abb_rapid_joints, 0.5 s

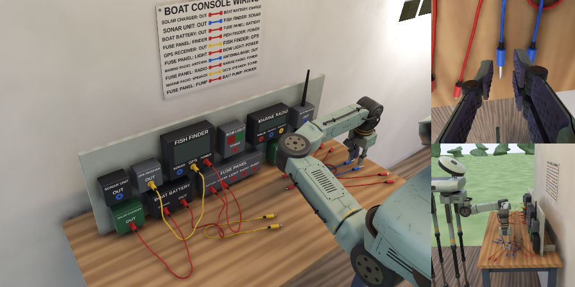R joints 4 99 85 91 -94 -83 1, 595 -469 66, 6 -21 -98, 99 -10 9, 23. Torso joints 610. Base. Camera 52 596 853, 67 -48 -56, -58 -82 1
MoveAbsJ [3.6,99.0,84.7,90.9,-94.4,-83.3,1.1], vmax, fine, tool0;
g_MoveTo 22.7;
Set_torso [610.5];
Set_base [0.0,0.0,0.0];

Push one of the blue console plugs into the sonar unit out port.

MoveAbsJ [3.3,95.5,86.6,91.6,-91.5,-81.1,2.9], vmax, fine, tool0;
